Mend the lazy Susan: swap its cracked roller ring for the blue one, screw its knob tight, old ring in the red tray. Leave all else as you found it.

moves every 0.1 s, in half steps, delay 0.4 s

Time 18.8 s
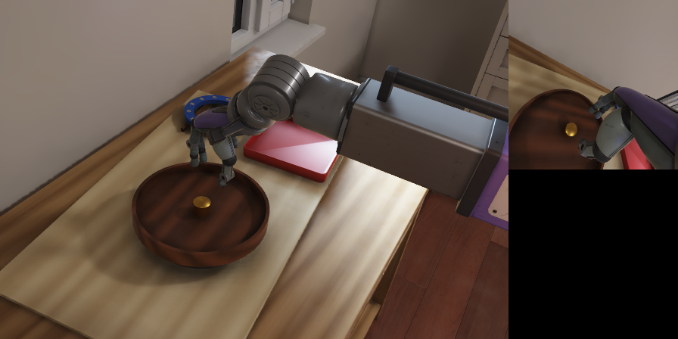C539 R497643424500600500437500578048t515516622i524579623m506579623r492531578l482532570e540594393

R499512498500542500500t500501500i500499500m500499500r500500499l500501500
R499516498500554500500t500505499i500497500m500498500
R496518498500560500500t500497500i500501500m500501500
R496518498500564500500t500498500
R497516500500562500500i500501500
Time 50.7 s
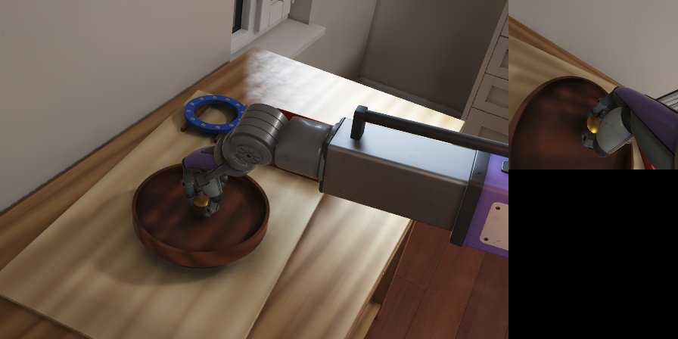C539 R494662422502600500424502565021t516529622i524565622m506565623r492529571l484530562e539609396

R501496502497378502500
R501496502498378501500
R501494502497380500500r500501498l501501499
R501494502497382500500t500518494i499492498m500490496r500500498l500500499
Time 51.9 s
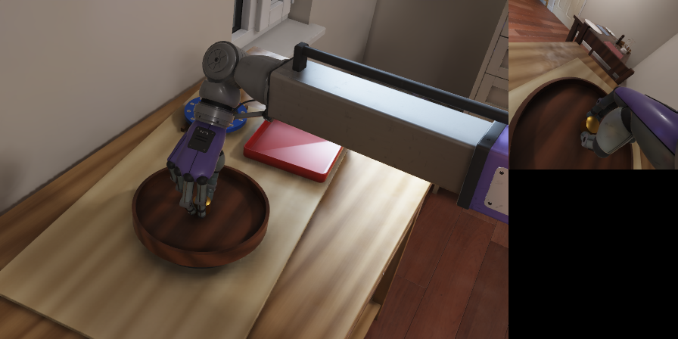C539 R494661422500600500461500408025t516526622i524567623m506567623r492528566l483531557e522610434

R502498499501616502500t500497500r499503507l500501509
R503498498501618502500i500501500m500501500r499502506l500501506
R504498499502618503500l500501504
R502496499504616502500r500501503l500501502
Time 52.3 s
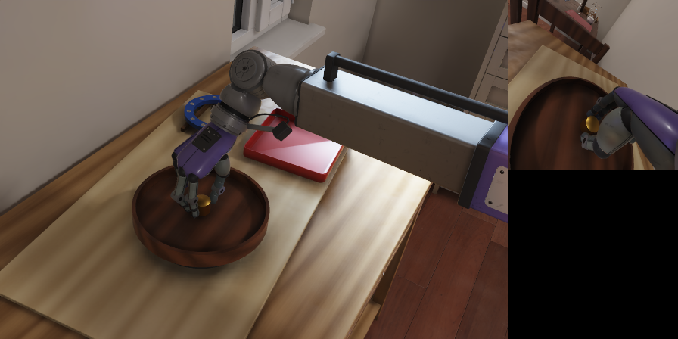C539 R494662423501600499413501450033t515523622i524571623m506572623r492528568l483530559e536609425

R500496497503616500500r500501503l500501502
R499496498503618500500r500501503l500501502
R500496500503618500500l500501505
R500496500504618499500
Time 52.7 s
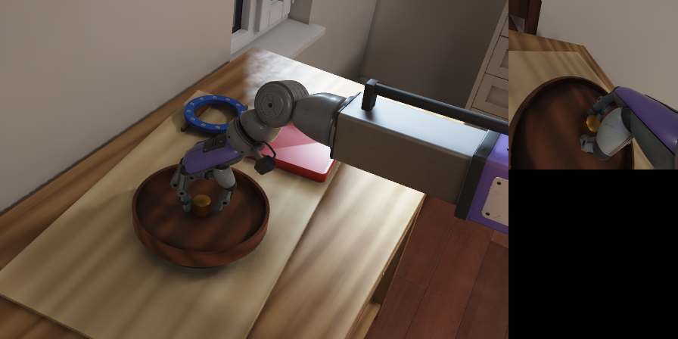C539 R494662423501600499404501529035t515522622i524573623m506573623r491530574l482531565e543609406

R500496500504618499500l500500502
R498496501504618499500t500501500i500501500m500499500l500500501
R500496500503618498500t500504500i500497500m500495500
R500498500502618496500t500505500i500496500m500494500
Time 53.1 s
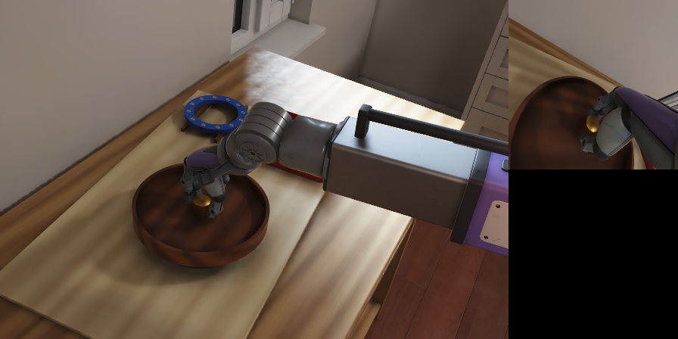C539 R494662422500600498454502589035t515522622i524573623m506573623r491531578l482532569e533609390

R500498500500588497500t500505500m500494500
R500496500502542499500t500504500i500496500m500494500
R503496500500510497500t500504500i500496500m500494500
Rt500499500i500496500m500499499
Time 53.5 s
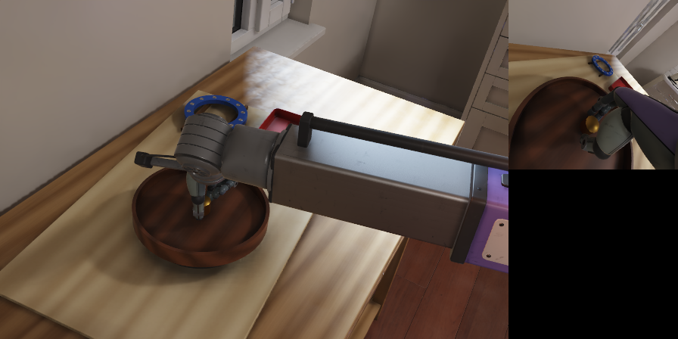C539 R494662422499600499533501595029t515525622i524571623m506569623r491531578l482532570e513609387

Ri500496500
R502498499500486500500t500503499i500499500m500496499
R502498499500448500500t501512497i499496499m500492498r500500498l500500499
R502498499500408500500t501519494i498493498m500488496r500499496l501499496
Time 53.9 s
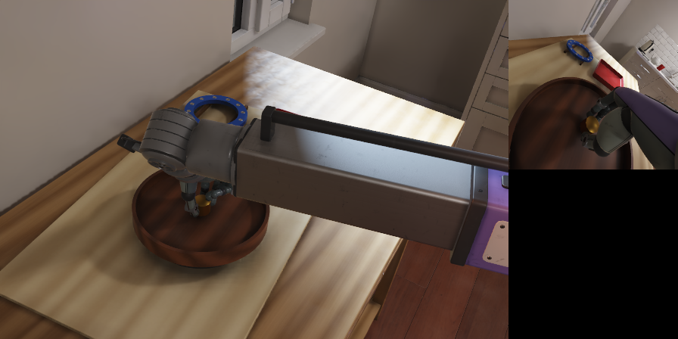C539 R494661423500600500550500587024t515526623i524566623m506566624r491531578l482532570e507609388

R503498500498388501500t501521493i498490497m500487495l502499496
R503498500500384503500t501522492i499490497m500486494r500499496l502500496
R503498500500382503500r500499496l502500496
R504496499500384503500i499491498m499487495r500499496l501499496
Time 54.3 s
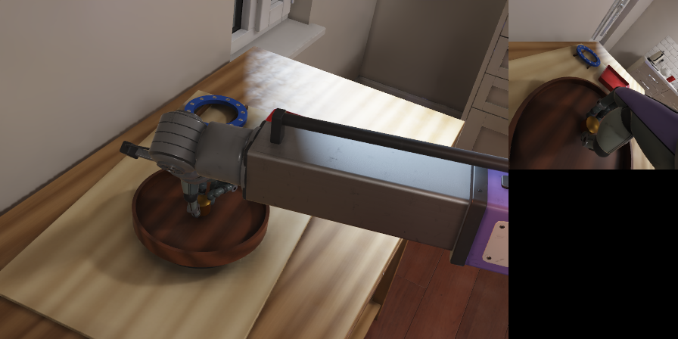C539 R494661423501600500520500598022t516528622i524565623m506565623r492531577l482532569e515609386

R502496499500384503500r500499496l501499496
R503496500500384503500m499486495r500499496l500499496
R503496500500384503500
R503496500498384504500t500520493r500499496l500500498
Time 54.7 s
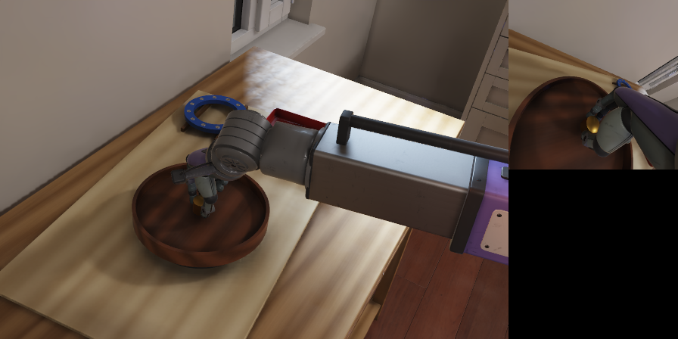C539 R494662423502600499443501582021t516529622i524565622m507565623r492530572l484531563e535609392

R503496500497382502500r500499496l500501498
R503496500497384502500
R501496502498384501500m499486494r500500496
R501496502497384500500
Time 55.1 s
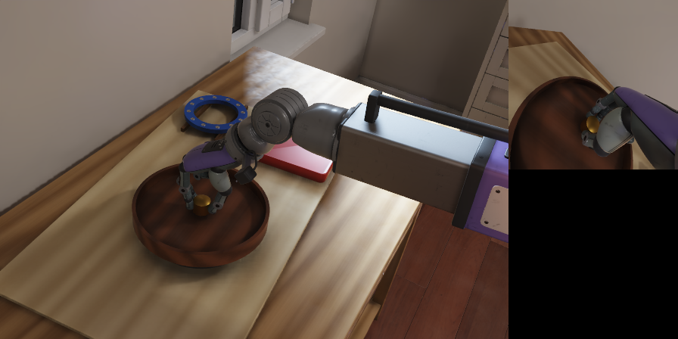C539 R494662422501600501401501517021t516529622i524565623m506565623r492529569l484530559e543609407

R501498502497384500500
R501496502497396500500
R500492500497436500500
R500490500
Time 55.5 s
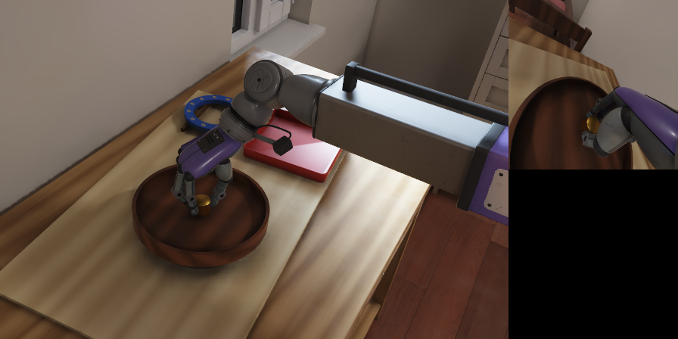C539 R494661422500600501419501442021t515528622i524564623m506565623r492528565l483531557e535609426

R503492500499496498500
R503496500
hold
hold
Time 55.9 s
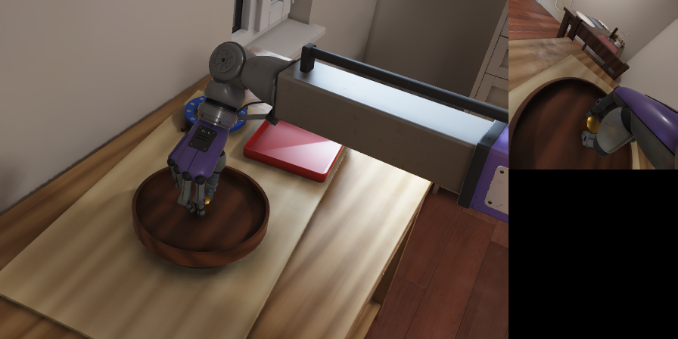C539 R494661422500600500455500411021t515528622i524564623m506564623r492528565l483531557e524609434

R504472502
R511450507500504500500
R538450526500528500500
R568466548500554500500
R591482564500570500500
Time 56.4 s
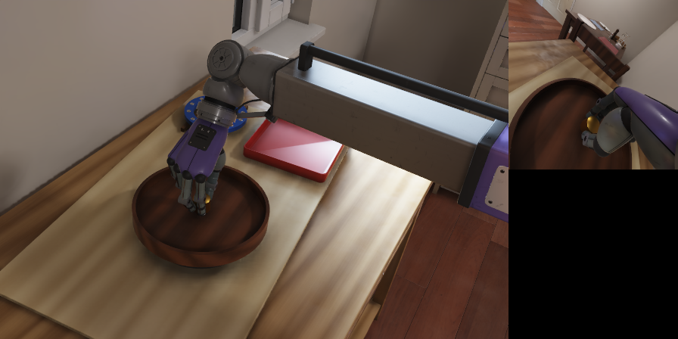C539 R494660423500600500455500411021t515528622i524564623m506564623r492528565l483531557e523608434

R597492569501574502500
R598498570501574502500
R596500570500574500500
R596508570500580500500
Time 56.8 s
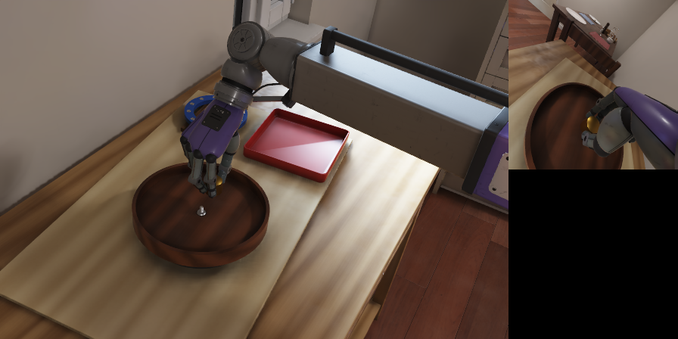C539 R503652429500600500435500424021t515528622i524564623m505564623r492528565l483531557e541601437

R589520565502580499500
R567546547502554499500
R541572529502524499500
R518584514
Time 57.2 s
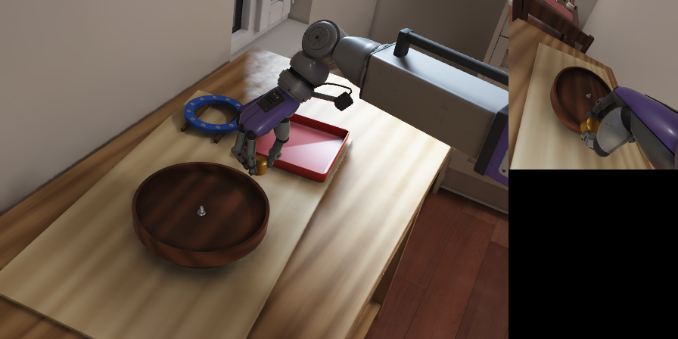C539 R522652443500600499406500466021t515528622i524564623m505564623r492528565l483531557e567602437

R505576503
R502554499
R502534499t500516495i499494499m500489496
R502516499t500505499i500498500m500496499r500500499
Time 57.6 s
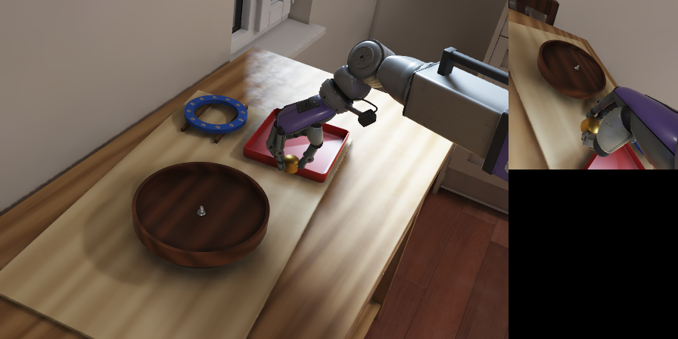C539 R534663452500600499400500498021t515528622i524564623m505564623r492528565l483531557e577612437

Rt500499500i500501500m500501500r500500501
Rr499500500
R500500500i500501500m500501500r500500499
Rt500500499i500501500m500501500r500500499
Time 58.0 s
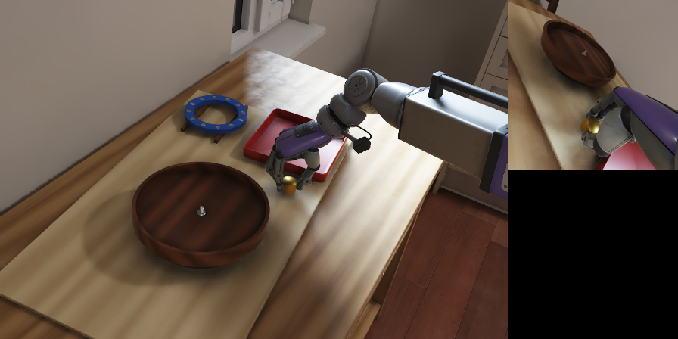C539 R534673452500600500400500497021t515528622i524565623m506565623r492528565l483531557e577619437

Rt500498500i500503500m500503500
Rt500494500i500506500m500508499r500500503l500500503
Ri500506500m500507499r500501505l499500505
Rt500497500m501504499r500501505l499501510
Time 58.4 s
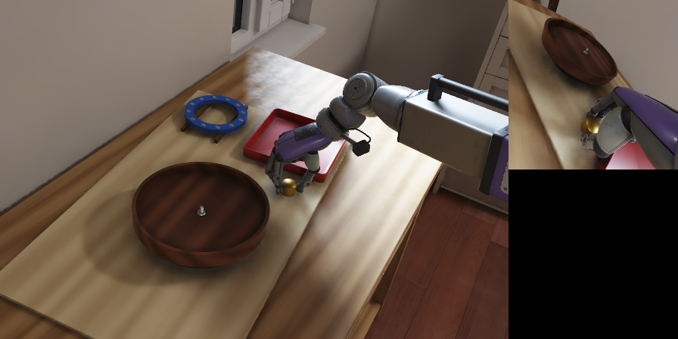C539 R534674452500600500400500497025t515526622i524566623m506566624r492528566l483531557e577619437

R502494499r500501504l499501506
R502474499t500501500r499502506
R500450497t500503500i499499500m500499500r499502506l500501506
R496426488t500506500i499496500m500496500
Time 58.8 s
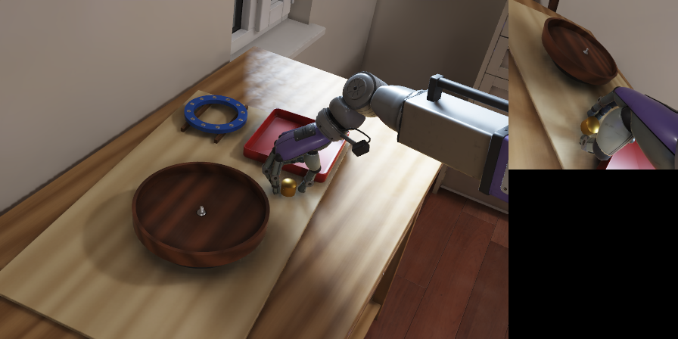C539 R534674452500600500400500497037t515521622i524572623m506574623r492529570l482531562e577620437

R491416472501500504500
R480428439500500523500t500505500i500496500m500496500
R471448411498500542500t500504500i500496500m500496500
R467472396497500551500t500501500i501500500m499500500
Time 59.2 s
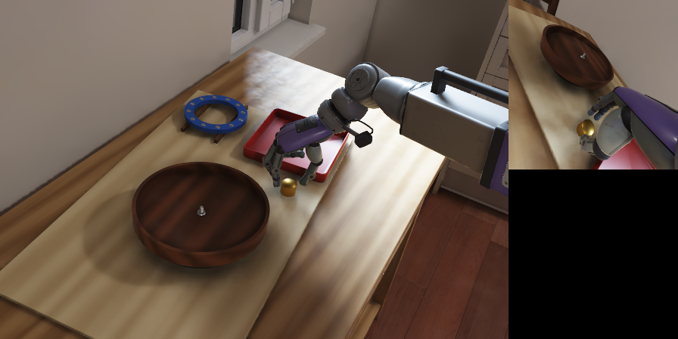C539 R534665451500600500400500497033t515524622i524572623m506572623r491531577l482532569e577612436

R467486399497500548500t500508497i500496499m500496499r500500498l501500499
R473494417498500537500t500501500i500498500m500498500r500500499l500500501
R483498442498500527500t500505499i499497500l501500500
R489500470t501510497i499495499m500495498r500499496l501499498
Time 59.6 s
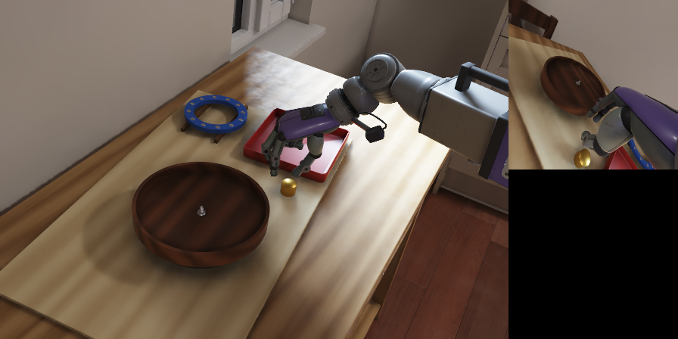C539 R528654436478598500402478497023t515529622i524567623m506568623r491531578l482532570e582609422

Rt500498501i500500501m500500501r500500501l500500501
Rm500501501r500500501
hold
hold
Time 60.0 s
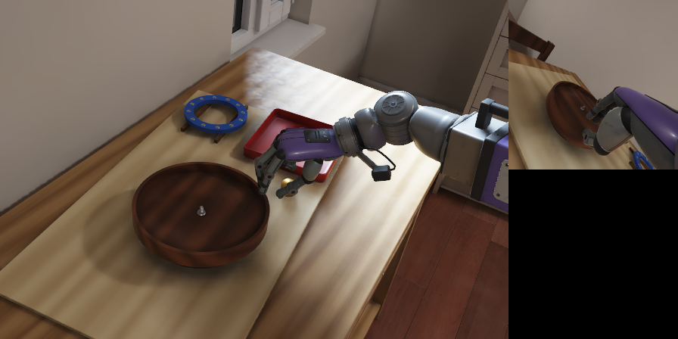C539 R523653424460592499408460498014t516535621i523564623m506565622r491531577l482532569e585615410

hold
hold
R502500499
hold
hold
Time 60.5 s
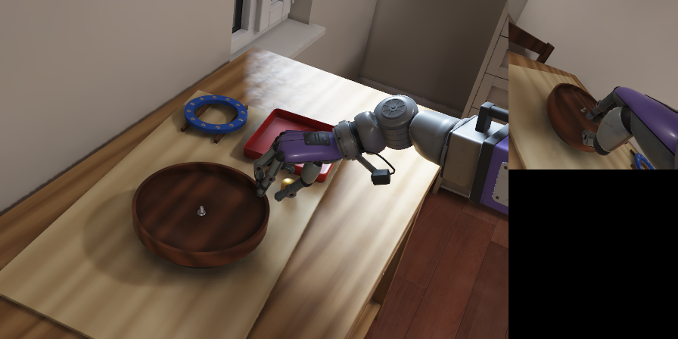C539 R523653423460591499409460498020t515530622i523565623m506566623r491531579l482532570e585615410

hold
R499516498
R499532498
R499544498
R500542500t500502500i500496500m500498500
R500536500t500506500i500493499m500495500
R500524500m500495500
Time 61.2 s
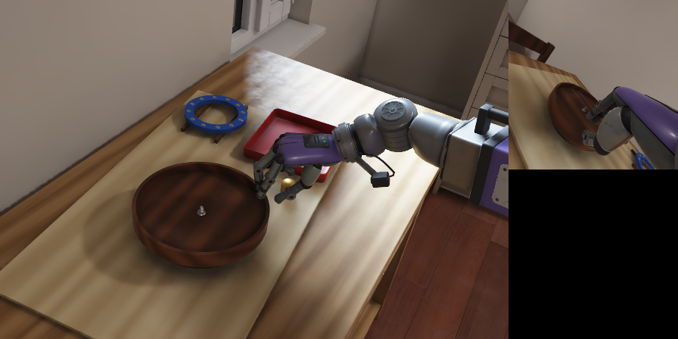C539 R522656423460591499409460498020t515530622i523565623m506566623r491531579l482532570e585617410

Rt500505500i500495499m500495500
Rt500504500i500496499m500495500
Rt500502500i501500500m500495500
Rt500499500i500501500m500495500
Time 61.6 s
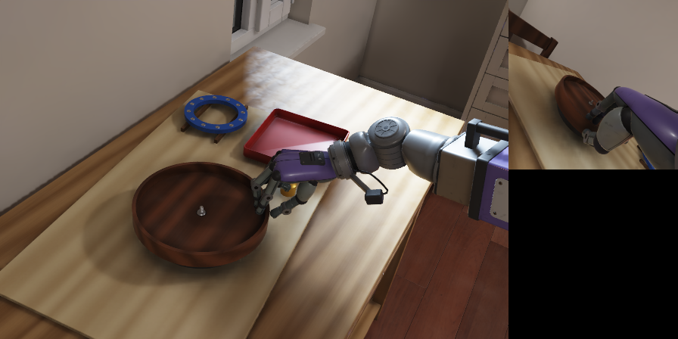C539 R522664423459591499409459498011t515534622i523559622m506562623r491531579l482532570e585623410

Rm500494500
Rt501511496i499495499m500495498r500500499
Rt504532484i497484495m499486491r500499496l501500498
Rt508546467i495475489m498477483l502499496
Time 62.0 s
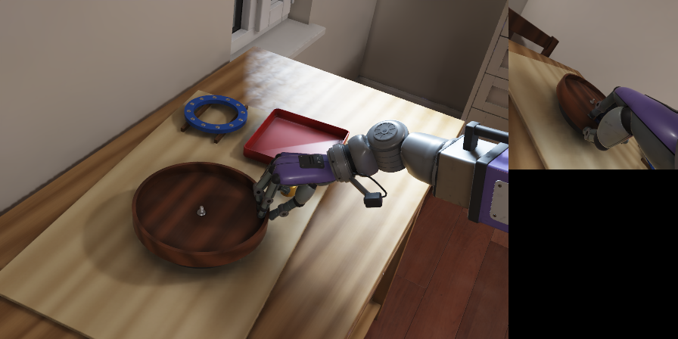C539 R522664423460591499409460498006t515536623i524559622m506556623r491531579l482532570e584624410

Rt509548462i494473487m497474481r500499496
Ri494472486r500499496l502499496
Rr500499496l501499496
Ri494474487r500499496
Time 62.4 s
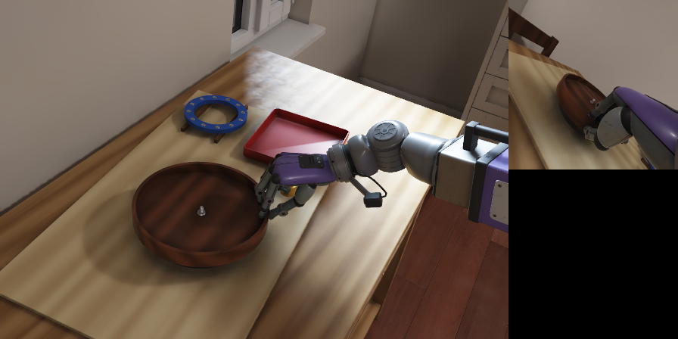C539 R522664423460592499408460498001t515539621i524556622m506553622r491531576l482532568e584624410

Rr500499496l501500496
Rr500499496
hold
Rr500499496l500500498
hold
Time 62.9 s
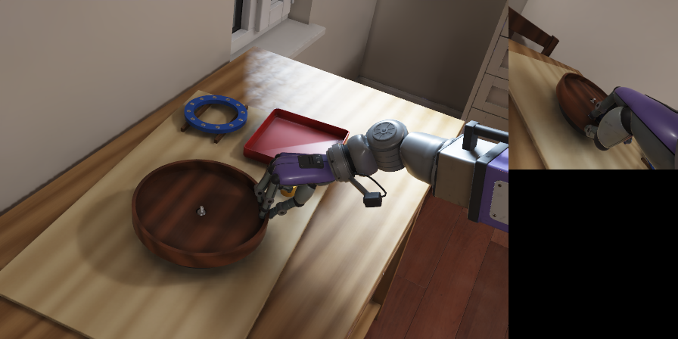C539 R522664423460592499408460498000t515540621i524555621m506553622r492529570l484530560e584624410

Rr500500496l500500498
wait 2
R502482499r500500497l500501499
R502466499
R502448499
R500436500
R498432497
R491436492
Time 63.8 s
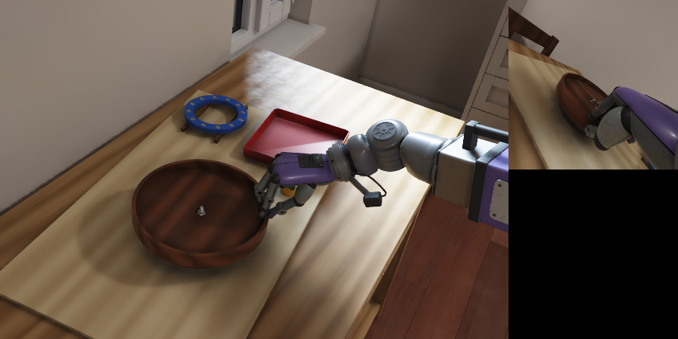C539 R522663423460592499408460498000t515540621i524556621m506553622r492528565l483531557e584621410

R478450482
R465466474
R450482463
R437492453t510546463i494473486r500501498l501500501
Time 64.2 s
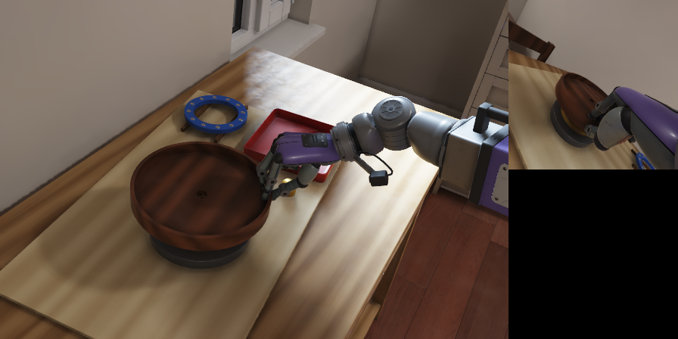C539 R522651423461592499408461498000t515540621i524555621m506553622r492528564l483531556e584611409

R427496446
R420496441
R419496439
R418496437
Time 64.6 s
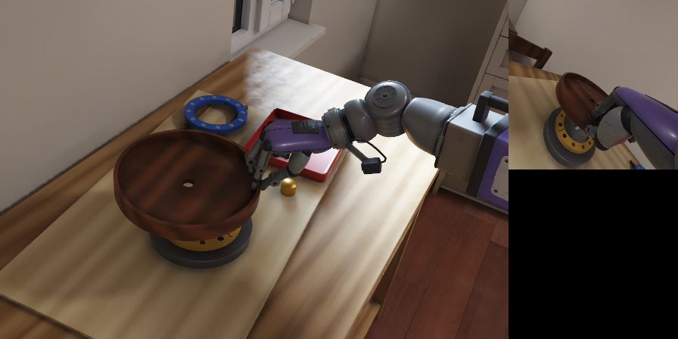C539 R514645417461592499408461498000t515540621i524555621m506553622r492528564l483531556e576608404

R419496439
R422498442
R433504451
R447510458
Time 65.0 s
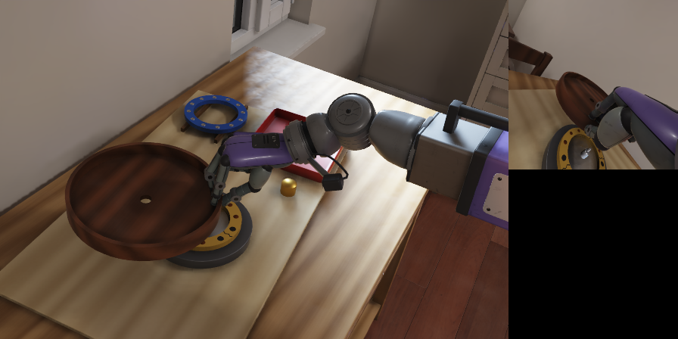C539 R497645405461592499408461498000t515540621i523555621m506553622r492529564l483531556e561608395

R461520470
R473530478
R485542487
R493546491
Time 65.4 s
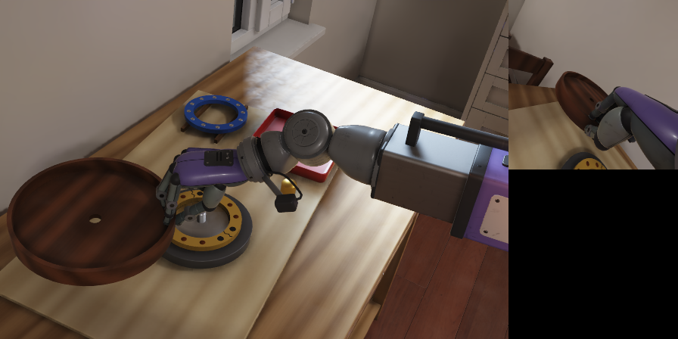C539 R482646394461592499408461498000t515540621i523555621m506553622r492529564l483531556e549609388

R498538497
R500528500
R503512500
hold
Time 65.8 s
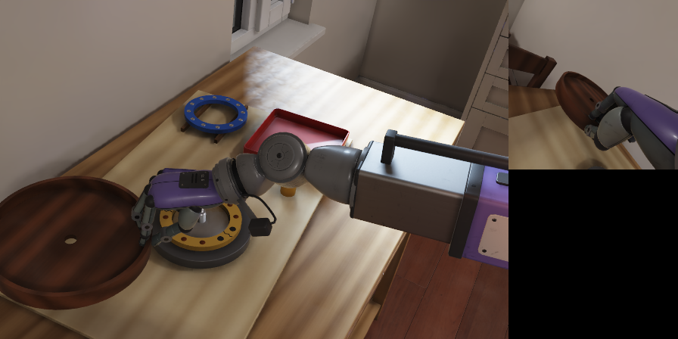C539 R477654390461592499408461498000t515540621i523555621m506553622r492529564l483531556e544616385

hold
hold
R501512504497500500500
R499528508496500495500
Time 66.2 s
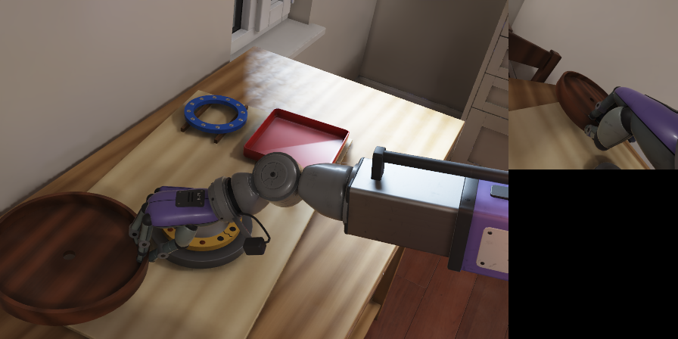C539 R476659390460592499408460498000t515540621i523555621m506553622r492529564l483531556e544620385

R499538508496500495500
R501538504
R501536502
R502530499498500501500
